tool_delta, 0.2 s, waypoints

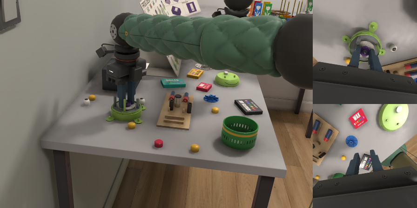R 247 355 1019, 0 100 0, 72 0 70, 28. L -67 432 869, 0 100 0, 67 0 75, 23. Camera 474, 2 45 89, 100 -4 0

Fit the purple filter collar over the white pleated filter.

R505481518500500499500 L500500502500500500510
